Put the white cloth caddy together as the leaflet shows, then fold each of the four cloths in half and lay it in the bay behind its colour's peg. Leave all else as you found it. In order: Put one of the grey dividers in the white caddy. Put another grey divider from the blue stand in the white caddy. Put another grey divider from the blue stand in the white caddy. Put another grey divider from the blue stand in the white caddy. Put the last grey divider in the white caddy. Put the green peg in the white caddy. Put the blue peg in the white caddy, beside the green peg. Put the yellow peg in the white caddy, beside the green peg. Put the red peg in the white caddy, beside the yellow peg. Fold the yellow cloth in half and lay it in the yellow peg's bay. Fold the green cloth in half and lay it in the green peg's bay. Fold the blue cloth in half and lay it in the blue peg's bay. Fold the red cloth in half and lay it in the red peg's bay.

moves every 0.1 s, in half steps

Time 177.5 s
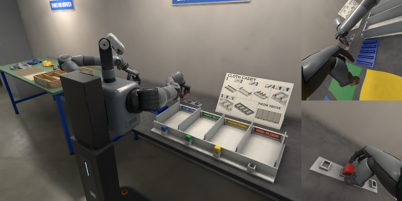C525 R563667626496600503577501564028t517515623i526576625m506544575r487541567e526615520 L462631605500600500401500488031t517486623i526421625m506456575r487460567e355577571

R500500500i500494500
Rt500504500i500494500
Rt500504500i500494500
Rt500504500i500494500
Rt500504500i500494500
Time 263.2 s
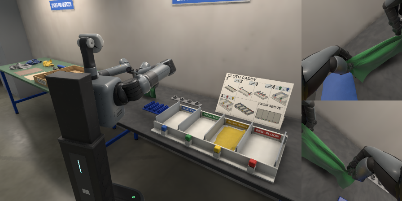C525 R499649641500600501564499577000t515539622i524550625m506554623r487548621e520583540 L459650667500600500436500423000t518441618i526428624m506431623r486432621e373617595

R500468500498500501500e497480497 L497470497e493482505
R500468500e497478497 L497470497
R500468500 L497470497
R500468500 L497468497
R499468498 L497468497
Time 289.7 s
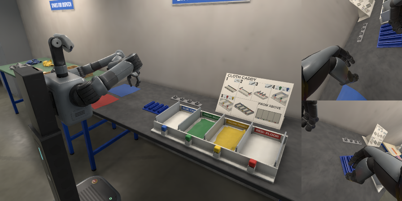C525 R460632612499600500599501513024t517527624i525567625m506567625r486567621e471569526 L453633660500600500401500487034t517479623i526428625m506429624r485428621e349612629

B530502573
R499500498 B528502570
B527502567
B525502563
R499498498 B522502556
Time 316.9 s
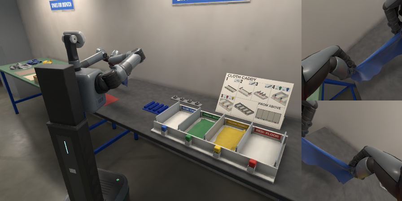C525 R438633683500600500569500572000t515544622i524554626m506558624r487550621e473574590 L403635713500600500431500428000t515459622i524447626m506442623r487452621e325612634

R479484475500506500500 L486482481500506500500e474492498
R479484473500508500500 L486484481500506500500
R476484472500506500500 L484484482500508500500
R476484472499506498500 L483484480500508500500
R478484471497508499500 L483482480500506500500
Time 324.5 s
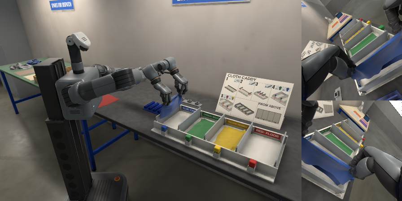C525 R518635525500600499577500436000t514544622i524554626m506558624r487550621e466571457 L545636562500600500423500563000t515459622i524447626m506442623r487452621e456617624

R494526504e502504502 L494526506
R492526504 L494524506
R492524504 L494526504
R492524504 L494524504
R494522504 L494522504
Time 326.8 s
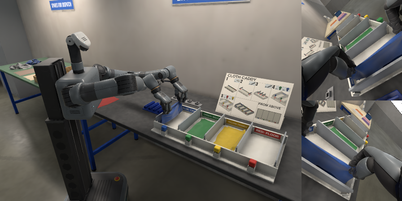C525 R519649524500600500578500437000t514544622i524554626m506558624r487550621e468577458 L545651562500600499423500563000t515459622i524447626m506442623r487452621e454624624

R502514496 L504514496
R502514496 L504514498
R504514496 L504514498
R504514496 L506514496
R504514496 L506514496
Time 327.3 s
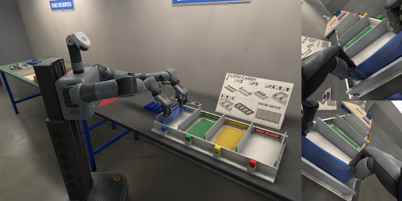C525 R520653524500600500578500437000t514544622i524554626m506558624r487550621e469580458 L546655560500600500423500563000t515459622i524447626m506442623r487452621e454625623

R506512494e500500500 L506512496500500498500
R508512494500500498500 L508512494
R508510494 L508512494498500498500
R506510492498500498500 L508510494498500498500
R508510492 L508512494498500498500
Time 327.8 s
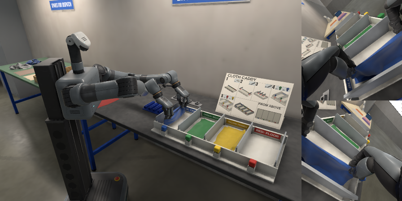C525 R522656522501600499578498437000t514544622i524554626m506558624r487550621e469581458 L549658559501600498423502563000t515459622i524447626m506442623r487452621e455627621

R508512494498500496500 L510510494498500496500
R508512492498500496500 L508512494498500496500
R508510492498500496500 L508512494498500496500
R508510494498500496500 L508510494496500496500
R506510494498500496500 L508510494496500496500
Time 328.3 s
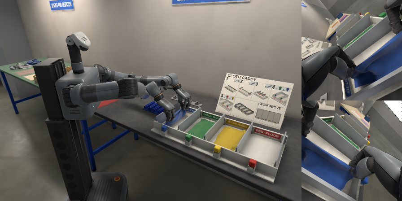C525 R524660520505600497578494437000t514544622i524554626m506558624r487550621e469582458 L551661557505600496423506563000t515459622i524447626m506442623r487452621e455629619

R506510494498500496500 L508510494498500496500
R506512494496500496500 L508512494498500496500
R508512494496500496500 L508512494496500496500
R508510494498500496500 L508512494496500496500
R508510492498500496500 L508510494498500496500
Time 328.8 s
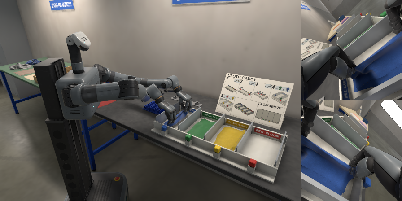C525 R527663518508599494578490438000t514544622i524554626m506558624r487550621e470584459 L553664555508599493423511563000t515459622i524447626m506442623r487452621e455631618

R508512492498500496500 L508510494498500496500
R508512494498500496500 L508512494498500496500
R506510494496500496500 L508512494496500496500
R506510494496500496500 L508510494496500496500
R508510494498500496500 L508510494496500494500
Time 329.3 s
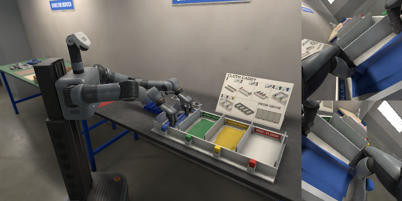C525 R529666516512599491577485438000t514544622i524554626m506558624r487550621e470586460 L556667553512599490423515562000t515459622i524447626m506442623r487452621e454633616

R508510492498500496500 L508512494
R508510492496500496500 L508512492498500496500
R506512494496500496500e500498506 L508510494496500496500
R506510494498500496500 L508510496496500496500
R506506496498500496500 L506508496498500496500
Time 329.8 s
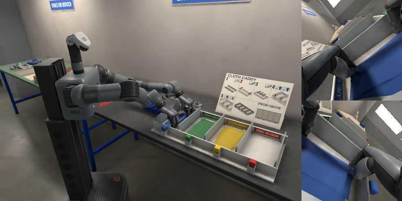C525 R531668514515598488577481439000t514544622i524553626m506558624r487550621e470587461 L558670551515598487424520562000t515459622i524447626m506442623r487452621e454635614

R504506496 L504506496
hold
R500500500500500498500
hold
hold
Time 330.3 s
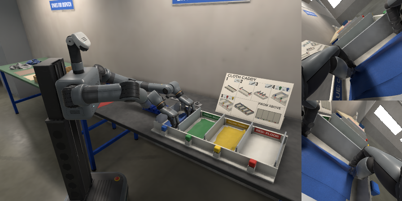C525 R532669514517598487576479439000t514544622i524553626m506558624r487550621e471587461 L558671551516598487424521562000t515459622i524447626m506442623r487452621e454635614

hold
hold
R500500498
L500500498
R498500498
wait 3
R498496500500502502500 L498498502
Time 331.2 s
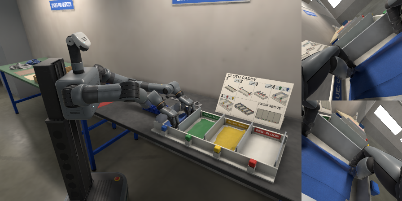C525 R531669514517598487576479439000t514544622i524553626m506558624r487550621e470587461 L558671550516598487424520562000t515459622i524447626m506442623r487452621e455635614

R496492502502502502500 L496494504
R494490506502500504500 L494490508502500504500
R492488506502500506500 L490486508504500506500
R490486506504502506500 L490484508504500504500
R490484508504502504500 L490486510504500504500
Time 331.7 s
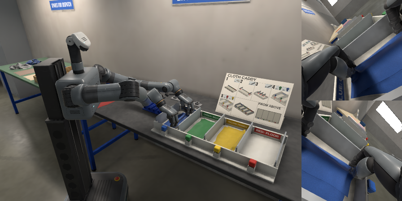C525 R530667515512599490576484437000t514544622i524553626m506558624r487550621e470586460 L556668552513599489424517562000t515459622i524447626m506442623r487452621e454634615

R490484508504500504500 L490486510504500506500
R490486508504500506500 L490484510504500504500
R490486508504500506500 L490484508504500504500
R490486506502500504500 L490484508504500504500
R488486506502500504500 L490484508504500504500
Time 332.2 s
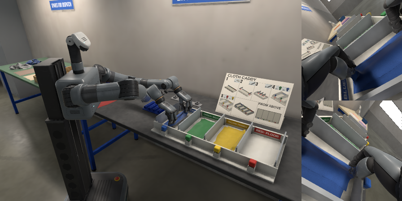C525 R527663518508599493577489437000t514544622i524553626m506558624r487550621e470584459 L554664555509599493423511563000t515459622i524447626m506442623r487452621e454631618

R488486508504500504500 L488484508502500506500
R490486508504500504500 L488484510502500506500
R490484506502500504500 L490484510504500504500
R488484508502500504500 L490486508504500504500
R488486508502500504500 L488488508504500504500e500486510
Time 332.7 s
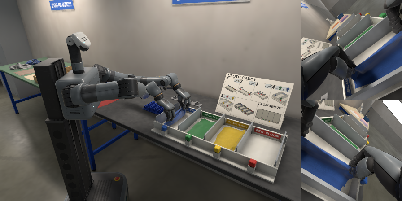C525 R524659520504600496577494437000t514544622i524554626m506558624r487550621e469582458 L550660557505600496423506563000t515459622i524447626m506442623r487452621e454629620

R488488508502500504500 L488486510502500504500
R488488508504500504500 L488486510502500504500
R488486508e498488500 L490486510
R488486508502502504500e498488502 L490488510502500504500
R486488508e498492502 L486488510
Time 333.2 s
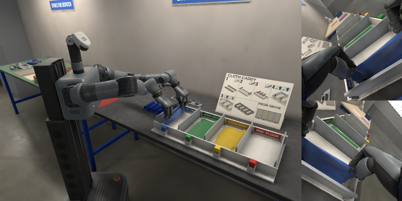C525 R521655523501600499577499436000t514544622i524554626m506558624r487550621e469580458 L547657560502600498422502563000t515459622i524447626m506442623r487452621e453626623

R486490508502500502500e498494500 L486488510502500502500
R486490510 L486490512
R486490510 L486492512
R486494510 L486494512
R486498510500500502500 L488496512
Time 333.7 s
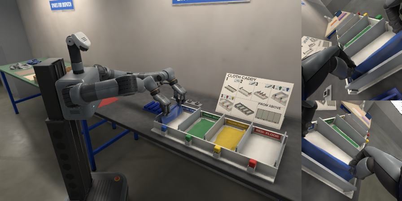C525 R517653526500600500577500436000t514544622i524554626m506558624r487550621e469579459 L543654563501600499422501563000t515459622i524447626m506442623r487452621e451625626

R488500508 L490500510
R492500506 L492502506
R496500502
hold
hold
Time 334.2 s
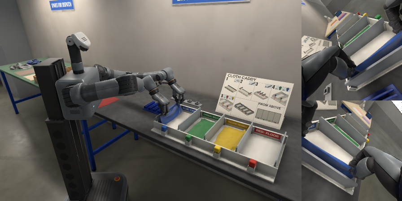C525 R515653527499600500577501436000t514544622i524554626m506558624r487550621e469579460 L542654565501600499422501563000t515459622i524447626m506442623r487452621e449626628

R500504498 L502502500502502502500
R502508496500500498500 L504506498
R504510494 L506510496
R506512492 L508512494
R508512492 L510512494
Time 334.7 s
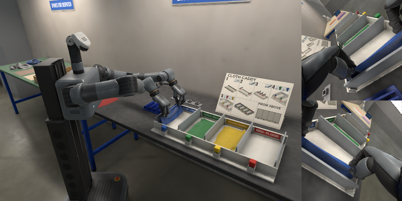C525 R516655526500600500577500436000t514544622i524554626m506558624r487550621e469580460 L543656563500600500423500564000t515459622i524447626m506442623r487452621e451626626

R510512492 L510514492
R510512490 L510512492
R510512490498500498500 L512512492
R510512490 L512512492
R510512492 L510512494500500498500
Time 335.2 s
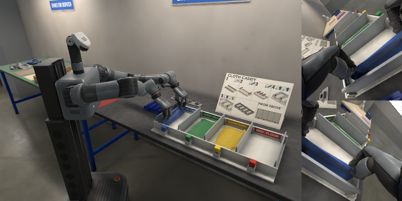C525 R519658524501600499577499437000t514544622i524554626m506558624r487550621e469582459 L546660561500600500423500564000t515459622i524447626m506442623r487452621e453627623

R510512492500500498500 L510512494
R508512492 L510512492498500498500
R508512490498500498500 L510512492
R510512490 L510512494498500498500
R510512492498500498500 L510512494498500496500
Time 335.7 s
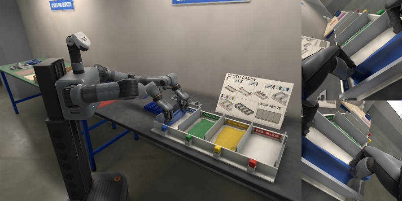C525 R522662522503600498577497437000t514544622i524554626m506558624r487550621e470584459 L549663559502600498423503564000t515459622i524447626m506442623r487452621e454628621

R510512492498500496500 L510512494498500496500
R510514490498500496500 L510512494498500496500
R510514490498500496500 L510512492
R508512490e500500500 L510512492498500498500
R510512492498500498500e500498502 L510512492496500496500
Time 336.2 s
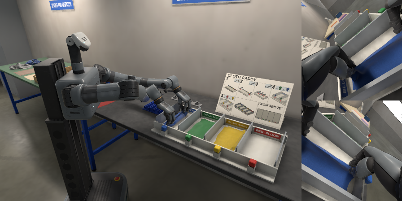C525 R525665519505600496577493437000t514544622i524554626m506558624r487550621e470585459 L552666556505600496423506563000t515459622i524447626m506442623r487452621e455630619

R510512492496500496500 L510512494
R508512492496500496500 L508512494498500496500
R508512492498500496500 L510510492498500494500
R510512490498500496500 L510512492498500496500
R510512490498500496500 L510512492496500496500
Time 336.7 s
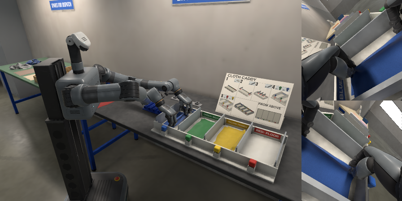C525 R528668517509599493577489437000t514544622i524553626m506558624r487550621e470586460 L554670554508599494423510563000t515459622i524447626m506442623r487452621e455632616

R510512492498500496500 L510512494496500496500
R508510494498500496500 L508510496
R504508494498500496500 L506506496498500498500
R502504496
hold
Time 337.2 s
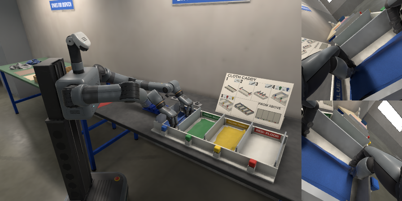C525 R529670516511599491577486438000t514544622i524553626m506558624r487550621e470588460 L556672553510599492423513563000t515459622i524447626m506442623r487452621e455634615

hold
R502502498498500500500 L502502500500500498500
R504502496498500498500 L504502496498500496500
R506504494498502496500 L506504494496500494500
R506504494496502496500 L506504496496500494500
R506504496 L506504496496498496500
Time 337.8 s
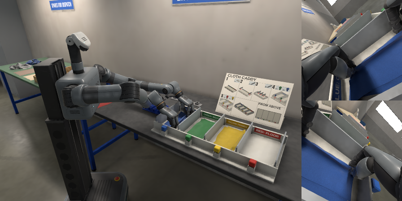C525 R531671515513599489576483437000t514544622i524553626m506558624r487550621e471589461 L557672552514598489424517563000t515459622i524447626m506442623r487452621e454635614

R504502496498500498500 L506504496
R502502496498500498500 L504502496498500498500
hold
hold
hold
Rt507525488i498480491m500493497r500501500 Lt506473487i498522490m500506497r500498500
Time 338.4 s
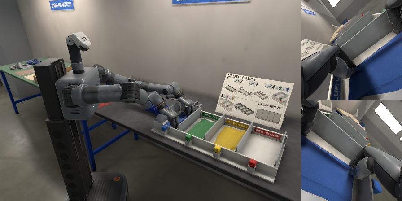C525 R531671514514598488576481438000t514544622i524553626m506558624r487550621e471589462 L558673551515598488424519562000t515459622i524447626m506442623r487452621e454635614

Rt505508496i500493496m500500499r499508500 Lt504489495i500504498m500499499r499492500
Rt503489501i501509499m500507500r499513500 Lt502508500i501491499m500492500r499485500
Rt503482502i501514499m500509501r499516500 Lt502516501i501487500m500491501r498482501
Rt503480502i501515499m500508501 Lt502518502i502482500m500492502r499488500
Rt501488501i501509500 Lt500511501i501491499m500496501
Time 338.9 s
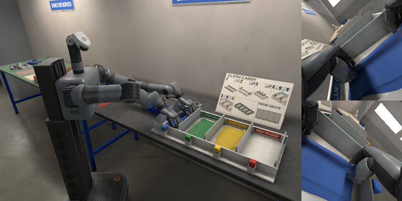C525 R531671514514598488576481438025t517526623i525568624m506568624r486567621e471589462 L558673551515598488424519562025t517474623i525431626m506432625r486433621e454635614

Rt500496500i500502500 Lt500503500i500498499
Rt499500500
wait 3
Rt500503500r500496500
Rt501507499i500497500m500498500r500495500
Rt501508498i500496499
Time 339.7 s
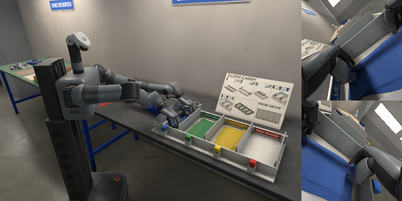C525 R531671514514598488576481438021t517529623i525566624m506567624r486564621e471589462 L558673551515598488424519562026t517475623i525432625m506432625r486432621e454635614

Rt500498500i500501500m500501500r500503500
Rm500501500
hold
hold
R500492500 L500492500
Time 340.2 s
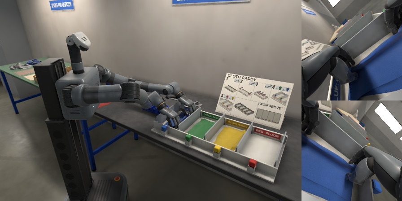C525 R531671514514598488576481438026t517526623i525568624m506568624r486568621e471589462 L558673551515598488424519562026t517475623i525432625m506432625r486432621e454635614

R500484500 L498484500
R500478500502500500500 L498476500502500500500
R498472500 L498472500
R498466500e496476494 L498468502502500502500
R500464502502500502500e496476496 L498464502
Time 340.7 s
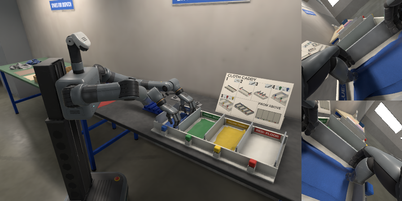C525 R531663514514598489576482437026t517526623i525568624m506568624r486568621e470585460 L558665551514598489424518562026t517475623i525432625m506432625r486432621e455633615

R498464504e496480494 L498460502502500504500
R496462502502498504500e494476490 L496462502
R496462502502500504500 L496462502502500504500
R496464504502500504500 L494462504504500504500
R496462504504500504500 L494462506504500504500
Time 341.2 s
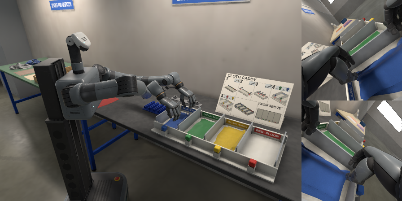C525 R530653515511599492577486437026t517526623i525568624m506568624r486568621e469579458 L556655552511599492423514562026t517475623i525432625m506432625r486432621e457628616

R494462504504500506500 L492464506504500506500
R492464504504500506500 L492462504504502506500
R492464506504500506500 L492464504504502506500
R494464506504500506500 L492462506504500506500
R494464506504500506500 L492464506504500506500
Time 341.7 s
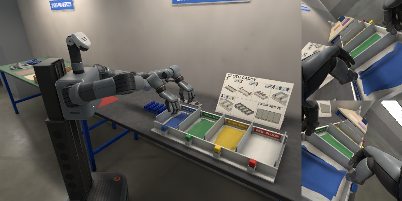C525 R528643517506600496577493437026t517526623i525568624m506568624r486568621e467575455 L554645554506600496423507563026t517475623i525432625m506432625r486432621e459623617

R492464506504500506500 L494462506504500506500
R492464504e494480500 L492464506504500506500
R494466504502500504500e494480500 L492466504504500504500
R494472504504500506500e494484498 L494470504504500504500
R496476504e496490498 L496476504504500504500
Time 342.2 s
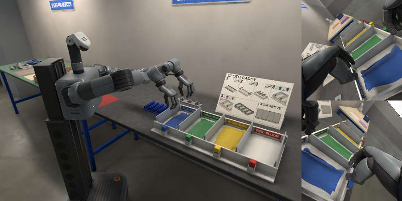C525 R526634519501600500578499437026t517526623i525568624m506568624r486568621e465571454 L552636556501600499423501563026t517475623i525432625m506432625r486432621e462617616

R498482502502500502500 L496484502
L498490502
R500498500
hold
hold
R500508502
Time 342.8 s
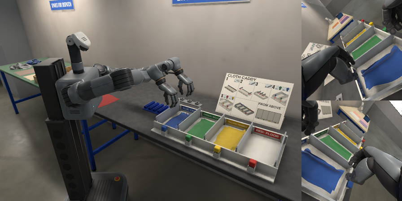C525 R526633519501600500578500437026t517526623i525568624m506568624r486568621e465570454 L552634556501600500423501563026t517475623i525432625m506432625r486432621e462616616

R502520502
R504530504498500498500
R506538504496500496500
R508542506498500496500
R508542506498500496500
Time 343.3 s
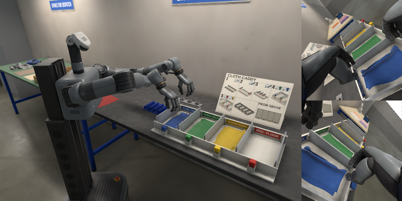C525 R527641520502600498577497437026t517526623i525568624m506568624r486568621e467574457 L552634556501600500423501563026t517475623i525432625m506432625r486432621e462616616

R506542506498500496500
R508542504498500496500e506514516
R508544504498500496500
R508542506498500496500
R506544504498500498500
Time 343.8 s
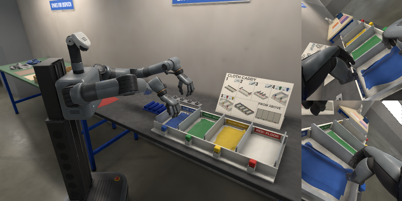C525 R530653521506600496577493437026t517526623i525568624m506568624r486568621e469580461 L552634556501600500423501563026t517475623i525432625m506432625r486432621e462616616

R506542500498500498500
R506542500
R506540498
R504532498
R504522498
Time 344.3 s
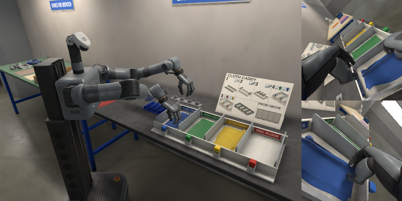C525 R532664521506600494577492437026t517526623i525568624m506568624r486568621e471586463 L552634556501600500423501563026t517475623i525432625m506432625r486432621e462616616

R502512500
hold
hold
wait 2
R500502498
R502504496
